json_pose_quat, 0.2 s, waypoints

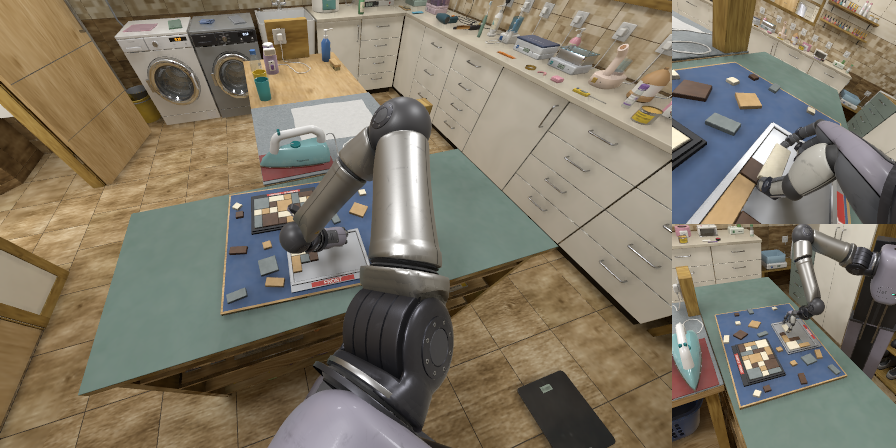R 316 -389 56, 29 -29 -91, -70 -71 1, 30, tips 13 10 105, 13 69 105, 5 37 53, -9 36 47. Base. Head -57 52. Camera 92 -65 634, 34 -51 -79, -84 -55 0
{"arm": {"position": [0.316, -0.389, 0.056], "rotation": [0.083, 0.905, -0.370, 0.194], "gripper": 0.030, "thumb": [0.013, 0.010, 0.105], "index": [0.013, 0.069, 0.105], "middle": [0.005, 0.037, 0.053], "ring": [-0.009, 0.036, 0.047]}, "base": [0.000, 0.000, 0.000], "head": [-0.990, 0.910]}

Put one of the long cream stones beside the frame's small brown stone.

{"arm": {"position": [0.314, -0.378, 0.053], "rotation": [0.079, 0.906, -0.369, 0.191], "gripper": 0.015, "thumb": [0.013, 0.022, 0.103], "index": [0.014, 0.057, 0.104]}, "base": [0.000, 0.000, 0.001]}
